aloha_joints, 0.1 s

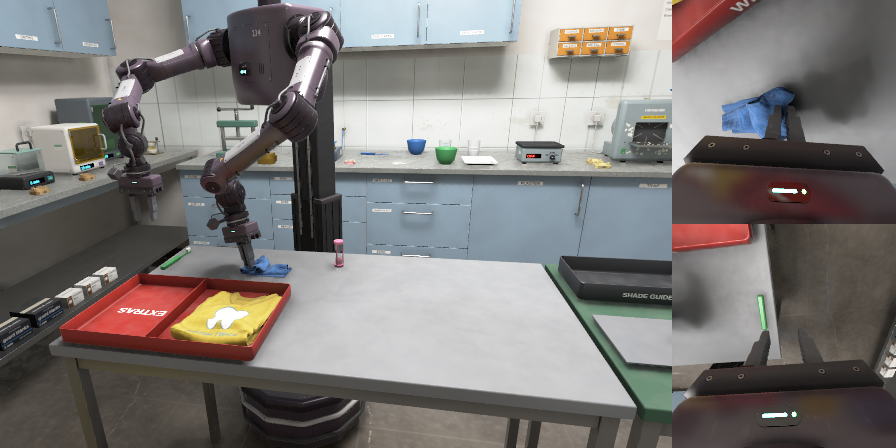R joints 72 30 -101 84 -68 -14 113, 468 -132 152, 0 0 -100, 51 -86 0, 40. L joints 48 22 -102 81 -70 -41 156, 316 141 21, -2 26 -96, 7 -96 -26, 7. Torso joints 931. Base. Camera 975 1064 509, -71 -63 -32, -66 75 -2
[0.835, 0.392, -1.784, 1.412, -1.217, -0.714, 2.719, 0.06, 1.255, 0.523, -1.769, 1.472, -1.185, -0.238, 1.964, 0.36, 0.931, 0.000, 0.000, 0.000]

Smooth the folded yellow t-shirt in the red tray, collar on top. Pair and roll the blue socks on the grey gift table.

[0.828, 0.382, -1.786, 1.391, -1.225, -0.718, 2.728, 0.06, 1.256, 0.522, -1.769, 1.472, -1.186, -0.237, 1.964, 0.36, 0.931, 0.000, 0.000, 0.000]
